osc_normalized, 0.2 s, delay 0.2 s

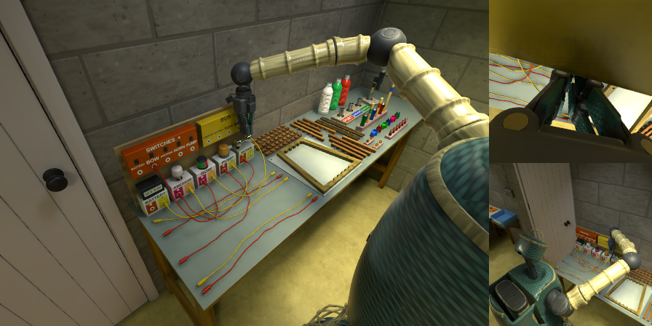R 823 -85 213, -10 -2 -99, 11 -99 0, 6. Camera 99 458 762, 63 -46 -63, -59 -81 1

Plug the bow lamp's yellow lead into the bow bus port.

[0.003, 0.006, -0.001, 0.000, 0.000, 0.000, 1.00]
